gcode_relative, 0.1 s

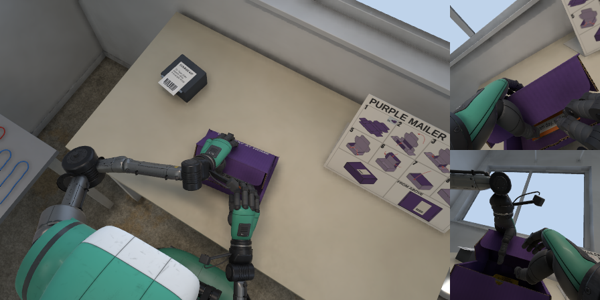R 412 -46 140, 76 53 -38, 47 -4 88, 44, tips 15 17 124, 21 76 126, 4 77 125, -13 77 122, -28 79 109. L 496 20 122, 14 -12 -98, -99 -4 -13, 90, tips 15 3 124, 21 -101 125, 4 -102 125, -12 -102 121, -28 -94 107. Base. Camera 161 -154 1197, 31 17 -93, 45 -89 -1

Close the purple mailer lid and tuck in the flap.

T1 G91 G1 X6.4 Y1.4 Z-2.4 A0.2 B-0.3 C-0.1 S44.4
T2 G91 G1 X0.0 Y0.0 Z0.0 A0.0 B0.0 C0.0 S72.4
